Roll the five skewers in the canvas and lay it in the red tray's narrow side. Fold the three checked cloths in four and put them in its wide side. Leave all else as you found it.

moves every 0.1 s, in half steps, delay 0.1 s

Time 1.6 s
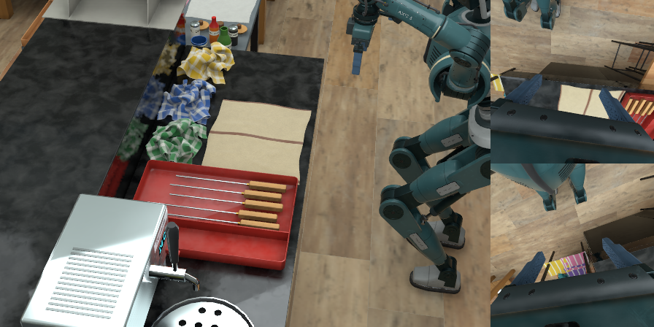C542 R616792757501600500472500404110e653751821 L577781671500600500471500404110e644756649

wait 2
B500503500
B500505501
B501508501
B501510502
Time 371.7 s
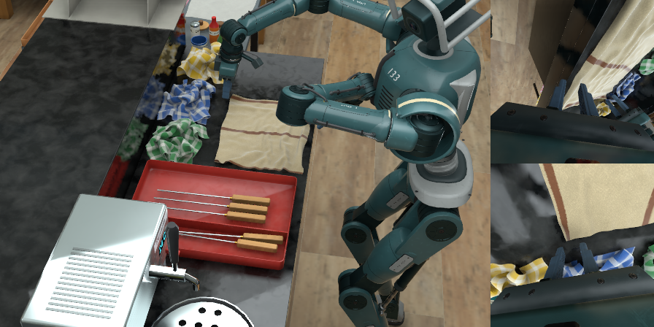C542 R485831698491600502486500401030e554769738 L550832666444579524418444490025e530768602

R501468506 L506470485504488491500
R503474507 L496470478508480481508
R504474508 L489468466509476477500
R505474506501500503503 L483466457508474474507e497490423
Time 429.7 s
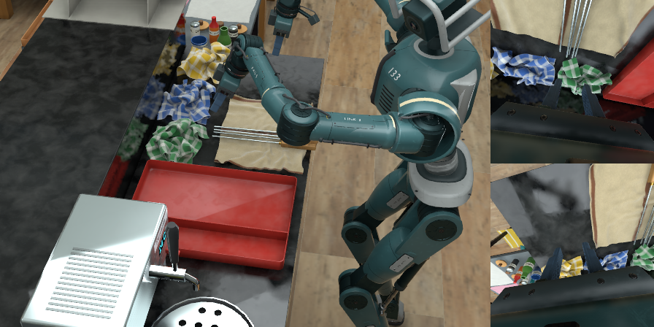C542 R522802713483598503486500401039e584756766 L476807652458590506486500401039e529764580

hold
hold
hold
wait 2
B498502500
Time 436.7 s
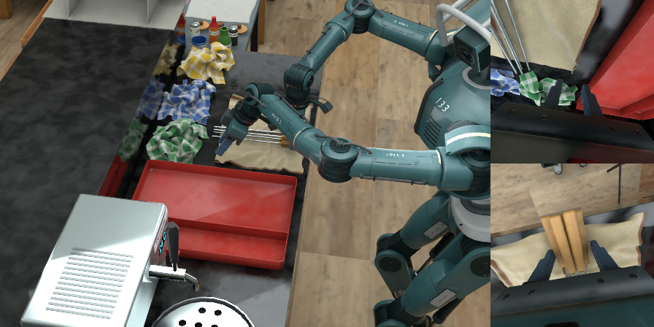C542 R535835648500600500486500401068e579767708 L482824624454588506485500401036e552775561

hold
R500500500500500500497
hold
R500500500500500500497
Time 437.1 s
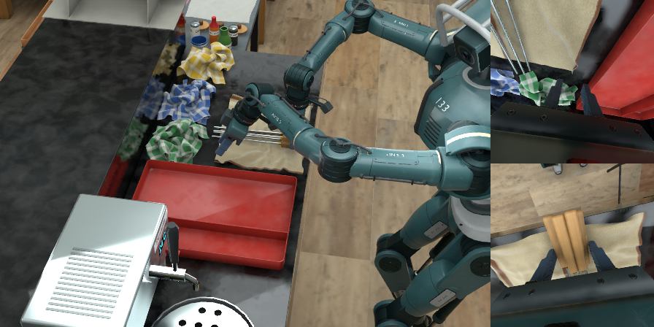C542 R535835648500600500486500401062e579767708 L482824624454588506485500401036e552775561

hold
R500500500500500500497
hold
hold
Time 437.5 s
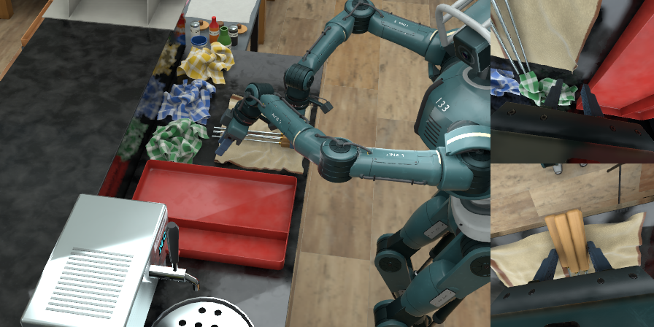C542 R535835648500600500486500401056e579767708 L482824624454588506485500401036e552775561

hold
R500500500500500500497
hold
R500500500500500500497
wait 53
R500500500500500500504
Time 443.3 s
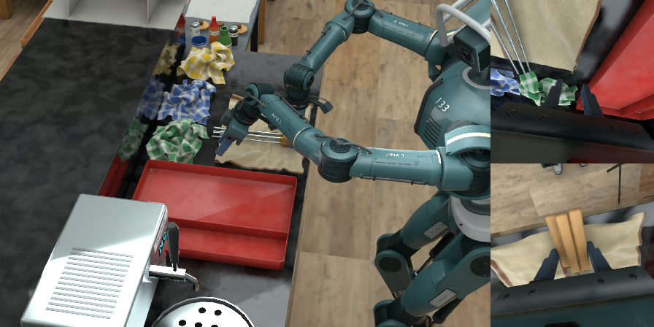C542 R535835648500600500486500401054e579767708 L482824624454588506485500401036e552775561

hold
R500500500500500500508
hold
hold
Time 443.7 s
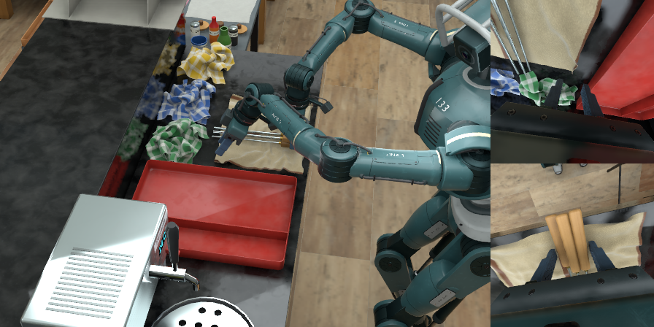C542 R535835648500600500486500401066e579767708 L482824624454588506485500401036e552775561

hold
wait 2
R500488500
R500474500
R502462501
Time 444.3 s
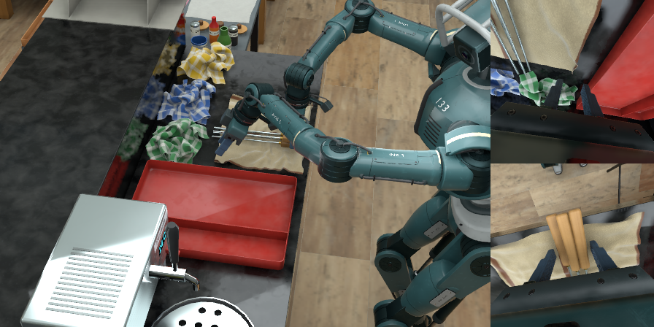C542 R535834648500600500486500401066e579767708 L482824624454588506485500401036e552775561

R503458499
R503456499
R503456502500500500497
R506456509499500504500
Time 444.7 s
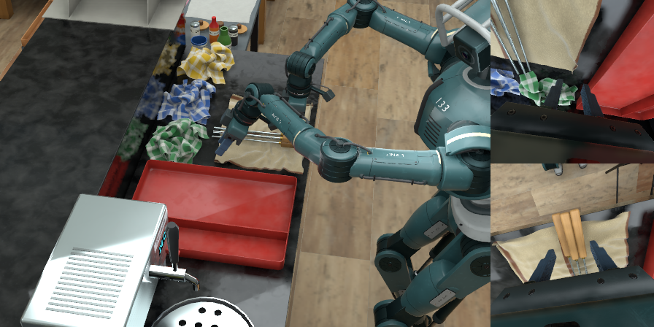C542 R536824648500600500486500401066e580763708 L482824624454588506485500401036e552775561

R510454517500500510497
R519454530502500511500e530468530
R525452538503500509497
R530452545502500508500
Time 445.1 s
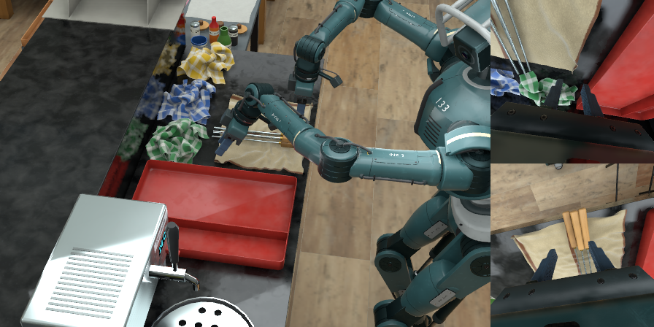C542 R539814653493600501486500401058e585758713 L482824624454588506485500401036e552775561

R534452550500500510497
R532456549502500511500
R532462546503500509497
R525468538503500509500
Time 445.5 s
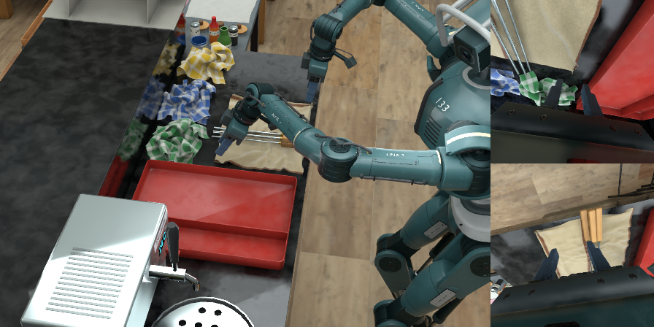C542 R545804664485599502486500401052e595754724 L482824624454588506485500401036e552775561

R517474528500500510497
R509486516501500506500
R504496505502500501497
hold
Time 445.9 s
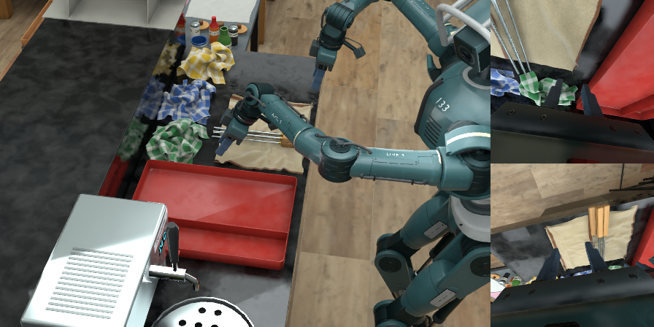C542 R549799669479598503486500401049e603753729 L482824624454588506485500401036e552775561

R500502500500500500497
hold
R500500500500500500497
R498502499503498499500
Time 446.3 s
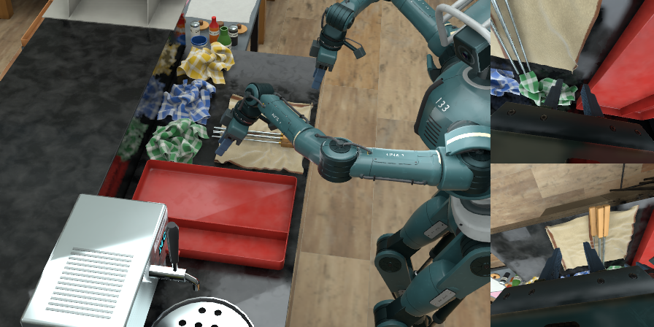C542 R549800669479598503486500401040e603753729 L482824624454588506485500401036e552775561

R497504501506492502500
R495508504511482502500
R494510505515474503500
R491514506521468505500
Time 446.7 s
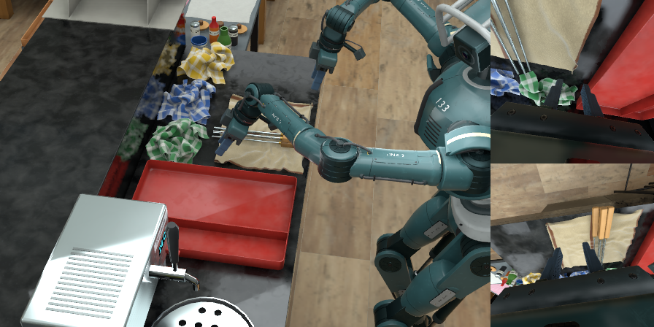C542 R548801670477597507496506400040e602753729 L482824624454588506485500401036e552775561

R488516507528460505500
R488516504533452505500e482510490
R486514503535446505500e481514489
R483514503541440504500e479514488
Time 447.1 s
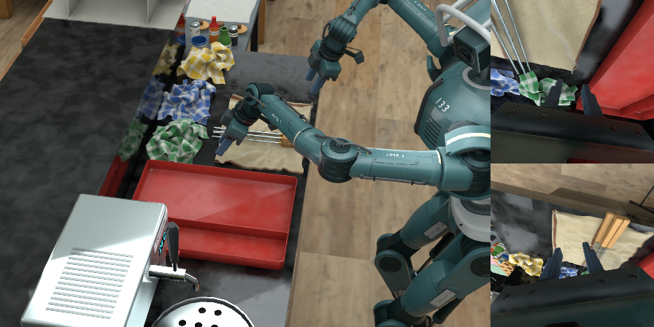C542 R545804671469593519527527408040e599754727 L482824624454588506485500401036e552775561

R481512499545436504500e477514487
R480508494549434502500e476516486
R481506489552432502500e475518483
R481502485555430501500e476518481
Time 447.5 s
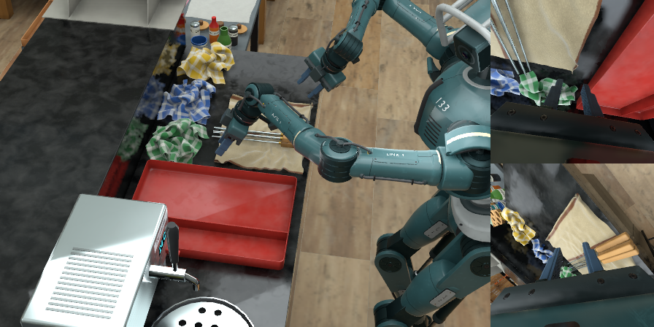C542 R541806670454583531564555446040e594757724 L482824624454588506485500401036e552775561

R482498480558430501500e476518479
R484494474561432503500e476520481
R485490468561434503500e476524479
R489488466561438503500e479522481
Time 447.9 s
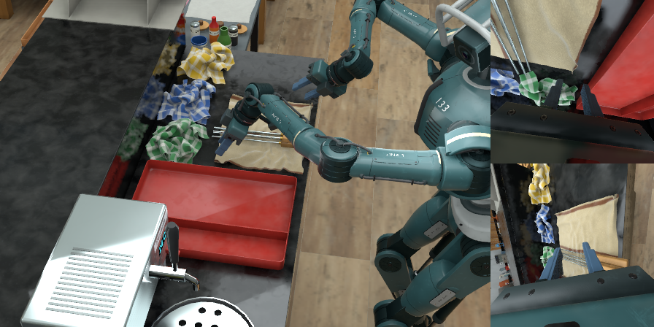C542 R538806665434567535574566513040e589762720 L482824624454588506485500401036e552775561

R494486462563444504500e477522480
R496482459562448506500e477526477
R501480460556452507500e484524482
R505480460553458507500e484524484
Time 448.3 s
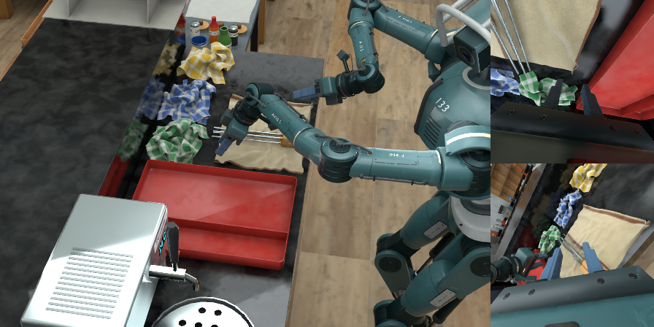C542 R536802656418548530554549568040e584767715 L482824624454588506485500401036e552775561

R507480461549464509500e484524482
R509480465545470509500e486518481
R511482469540474508500e490518483
R512482472535478509500e491518489
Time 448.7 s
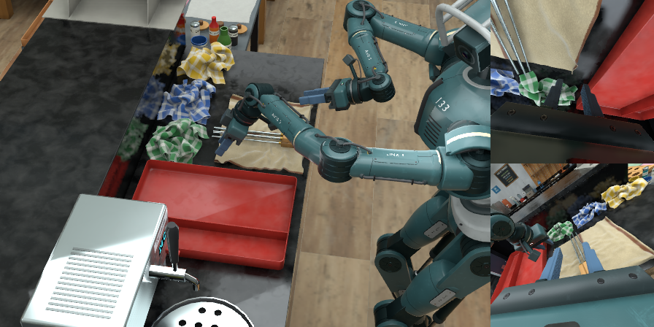C542 R539798648408533522530522593040e581771711 L482824624454588506485500401036e552775561

R511484476529482510500e492514487
R511488481524486507500e493510488
R507492486518490505500e496508492
R504494491512494503500e497506498
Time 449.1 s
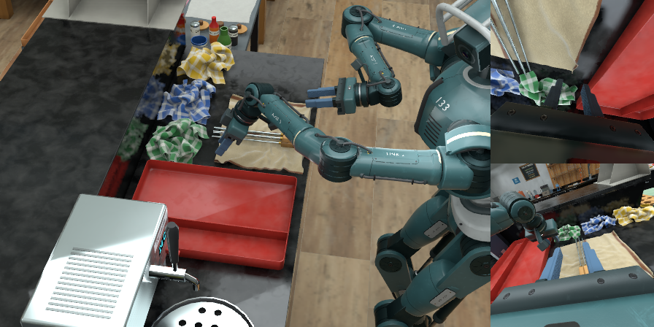C542 R541794643404523515517504599040e579774709 L482824624454588506485500401036e552774561

R502496497e498502499
R501498498502498501500e501502503
hold
hold
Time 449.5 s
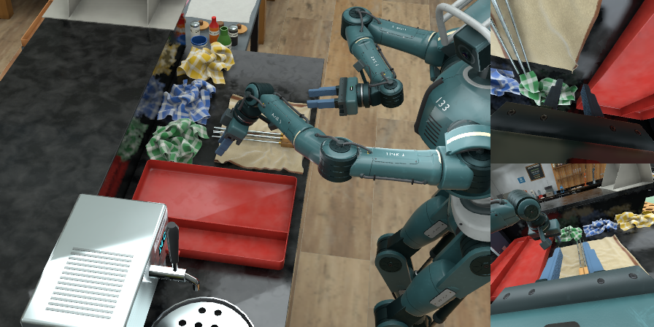C542 R541794642403521514514500599040e579775708 L482824624454588506485500401036e552774561

hold
R503510488
R506522473e481504463
R508532460498500499500e472456442
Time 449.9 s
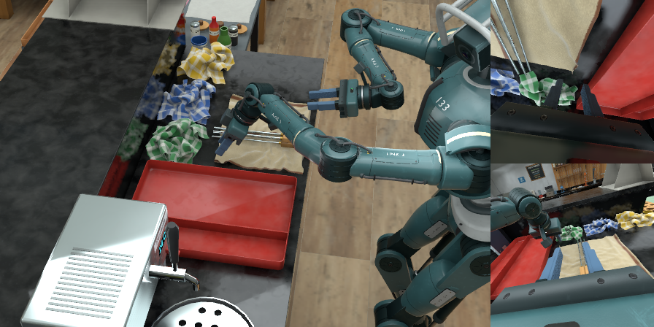C542 R542795640403521514514500599040e578776707 L482824624454588506485499401036e552775561

R510536453e471412415
R512540450500502500500e474412393
R513546449e480442387
R513548449e486472396
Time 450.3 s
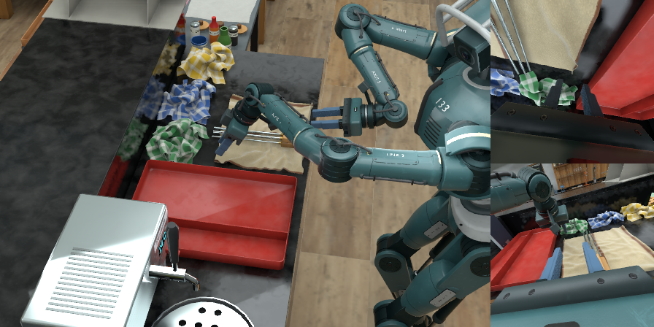C542 R545804630403520514515500599040e572762689 L482824624454588506485500401036e552775561

R511548452e491494410
R506546458e495510426
R503544468e495520451
R501542477e496526463
